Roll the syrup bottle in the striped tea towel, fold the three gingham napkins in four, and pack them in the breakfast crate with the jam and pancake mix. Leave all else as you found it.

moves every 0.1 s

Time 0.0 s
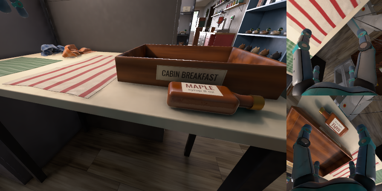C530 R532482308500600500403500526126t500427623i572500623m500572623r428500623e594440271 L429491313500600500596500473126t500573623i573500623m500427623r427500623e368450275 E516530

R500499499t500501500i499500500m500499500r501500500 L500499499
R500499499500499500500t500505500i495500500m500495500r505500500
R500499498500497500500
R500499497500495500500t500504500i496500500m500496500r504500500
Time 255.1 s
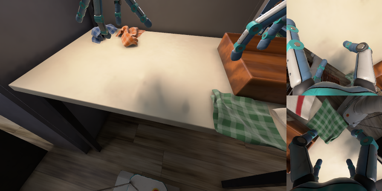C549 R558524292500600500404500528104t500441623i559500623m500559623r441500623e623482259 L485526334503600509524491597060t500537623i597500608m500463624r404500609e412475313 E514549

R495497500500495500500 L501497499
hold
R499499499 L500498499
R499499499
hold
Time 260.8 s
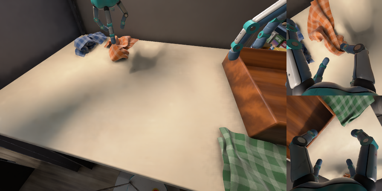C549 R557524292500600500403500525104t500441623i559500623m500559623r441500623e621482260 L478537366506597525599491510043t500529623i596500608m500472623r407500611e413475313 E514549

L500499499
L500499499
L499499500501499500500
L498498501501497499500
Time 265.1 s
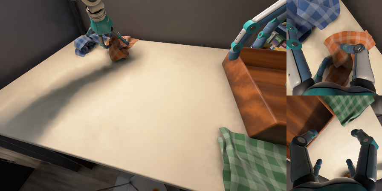C549 R557524292500600500403500525104t500441623i559500623m500559623r441500623e621482260 L464558384500590543524458587043t500529623i596500608m500472623r407500611e415491310 E514549

L501503500
L501503499
L500503499
L500502500
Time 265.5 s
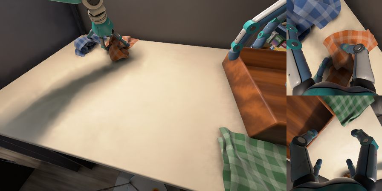C549 R557524292500600500403500525104t500441623i559500623m500559623r441500623e621482260 L465560384500590543524458587043t500529623i596500608m500472623r407500611e416492310 E514549

L500501500
L501501500
hold
hold
hold
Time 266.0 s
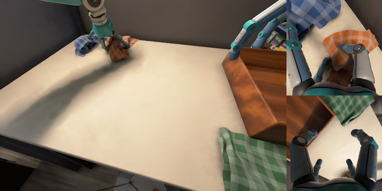C549 R557524292500600500403500525104t500441623i559500623m500559623r441500623e621482260 L465561385500590543524458587043t500529623i596500608m500472623r407500611e417492310 E514549

L500498503t500496500m500505500r497500497
L501498506
L502499508t500496500m500505500
L502500508t500496500m500505500
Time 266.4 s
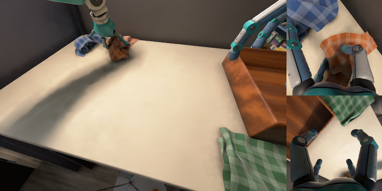C549 R557524292500600500403500525104t500441623i559500623m500559623r441500623e621482260 L466561388500590543524458587035t500525623i596500608m500476623r407500611e420492311 E514549

L502500508t500496500m500505500r497500497
L502499507t500496500m500505500
L501499503t500496500m500506500
L500499499t500496500m500506500
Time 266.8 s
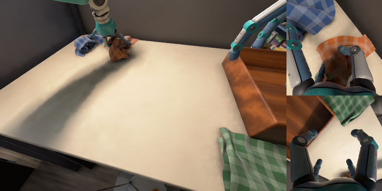C549 R557524292500600500403500525104t500441623i559500623m500559623r441500623e621482260 L466562390500590543524458587024t500520623i596500608m500482624r407500612e424492311 E514549

L499499497t500496501m500506500
L498499496t500496500m500506499
L499499496t500495500m500506500
L499499496t500494500m500506500
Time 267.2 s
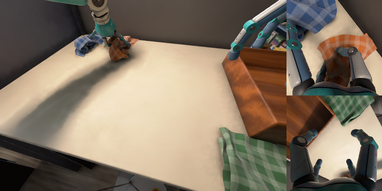C549 R557524292500600500403500525104t500441623i559500623m500559623r441500623e621482260 L466562389500590543524458587013t500515623i596500608m500488623r407500612e422492311 E514549

L499499496t500495500m500505500
L499499496t500495500m500506500
L499498497t500495500m500506500
L499498497t500495500m500507501
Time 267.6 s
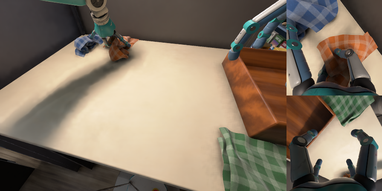C549 R557524292500600500403500525104t500441623i559500623m500559623r441500623e621482260 L466562388500590543524458587001t500509623i596500608m500494624r407500612e421492311 E514549

L499499498t500495500m500507501
Lt500494500m500507500
Lt500493499
Lt500492499
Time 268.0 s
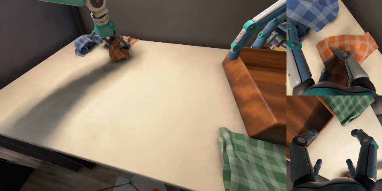C549 R557524292500600500403500525104t500441623i559500623m500559623r441500623e621482260 L466562388500590543524458587000t500506626i596500608m500495627r407500612e420493311 E514549

L500498499t500493496i499500501m500510496r497500497
Lt500487492i497500503m500520490r499500499
Lt500483488i495500504m500529483r502500501
Lt500481488i495500504m500529482r504500503
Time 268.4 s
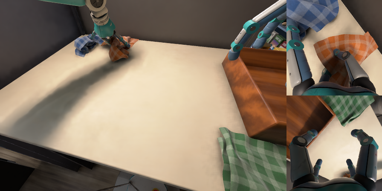C549 R557524292500600500403500525104t500441623i559500623m500559623r441500623e621482260 L466562387500590543524458587000t500506625i593500611m500497627r410500614e420493311 E514549

Li495500504r504500503
Li495500504r503500502
Li495500504
Li494500504
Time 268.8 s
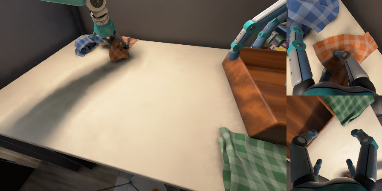C549 R557524292500600500403500525104t500441623i559500623m500559623r441500623e621482260 L466562388500590543524458587000t500506625i588500615m500497627r417500619e420493311 E514549

Li494500504r499500499
Li494500504
Li494500503
Li495500503r497500498
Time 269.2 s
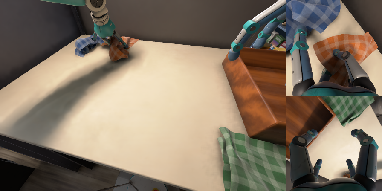C549 R557524292500600500403500525104t500441623i559500623m500559623r441500623e621482260 L466562388500590543524458587000t500506625i581500619m500497627r419500620e420493311 E514549

hold
Li496500502
Li498500501
hold
Li499500500
hold
L500496499
L500493498500500499500i498500501
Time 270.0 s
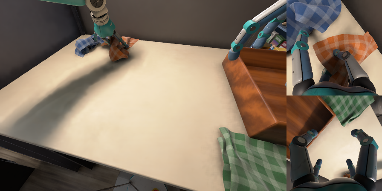C549 R557524292500600500403500525104t500441623i559500623m500559623r441500623e621482260 L466562387500590543524458587000t500506625i577500621m500497627r418500619e420492311 E514549

L500489498
L500487497499500498500
L501483497499500497500
L502480496499501497500
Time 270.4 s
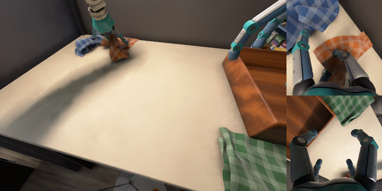C549 R557524292500600500403500525104t500441623i559500623m500559623r441500623e621482260 L466557387503590542523458588000t500506625i575500622m500497627r418500619e417490311 E514549

L503477495500501497500
L503474494500501498500
L504472492500501498500
L506470490500500498500
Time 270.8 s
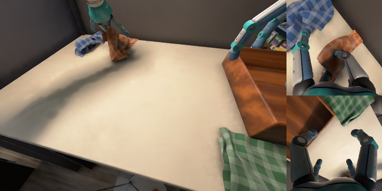C549 R557524292500600500403500525104t500441623i559500623m500559623r441500623e621482260 L468547384507590542523457588000t500506625i575500622m500497627r418500619e413486311 E514549

L506469488501500498500
L508468488
L508469487501500499500
L509470486501500499500
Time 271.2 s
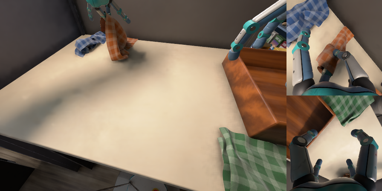C549 R557524292500600500403500525104t500441623i559500623m500559623r441500623e621482260 L471534380509590544522455587000t500505625i575500622m500497627r418500619e409481311 E514549

L509471485501501499500
L509470485501501499500
L510470485501500499500
L510471485501500499500
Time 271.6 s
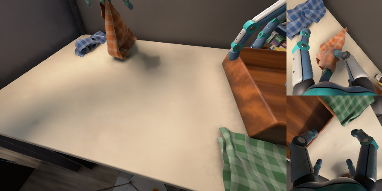C549 R557524292500600500403500525104t500441623i559500623m500559623r441500623e622482260 L475522374510589545521454586000t500505625i575500622m500497627r417500619e407476311 E514549

L509472485502500499500
L508472484503500499500
L509471484503500499500
L509471484502500499500
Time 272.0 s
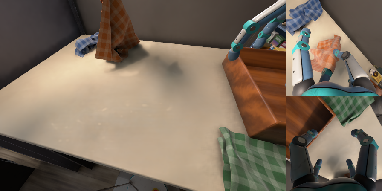C549 R557524292500600500403500525104t500441623i559500623m500559623r441500623e622482260 L479510367512587549521450584000t500505625i575500622m500497627r417500619e406471312 E514549

L509472483502500499500
L509472483503500499500
L510472483503500500500
L510473483503500500500
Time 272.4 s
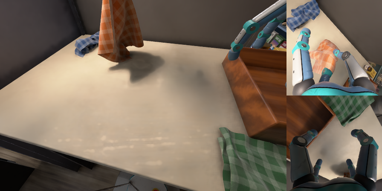C549 R557524292500600500403500525104t500441623i559500623m500559623r441500623e622482260 L483498361513584552520446582000t500505625i575500622m500497627r417500619e407466312 E514549

L510473482503500499500
L509473482503500499500e504485502
L510472481503500499500
L510473481
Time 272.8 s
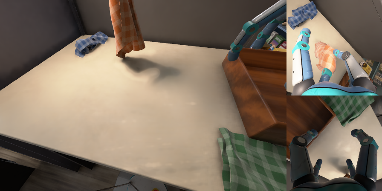C549 R557524292500600500403500525104t500441623i559500623m500559623r441500623e622482260 L487487353514582556519442579000t500505625i575500622m500497627r417500619e409460313 E514549

L510474481502500500500
L509474481503500500500
L509476481503500499500
L509477482503500499500
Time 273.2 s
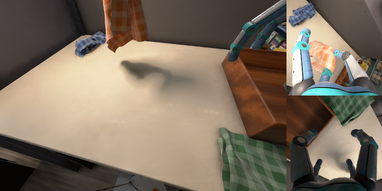C549 R557524292500600499403500525104t500441623i559500623m500559623r441500623e621482260 L491477346514579559519439577000t500505625i575500622m500497627r417500619e413455314 E514549

L508480484
L507482486502500500500e506484499
L506485488e504482498
L504487489501500499500e503483497
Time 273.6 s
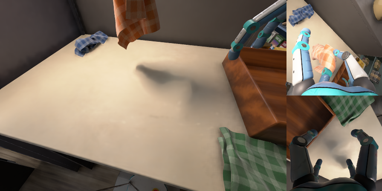C549 R557524292500600499403500524104t500441623i559500623m500559623r441500623e621482260 L494469340515578561519437575000t500505625i575500622m500497627r417500619e417447314 E514549

L504489491501500499500
L503492494
L502494496501500500500
L500497498
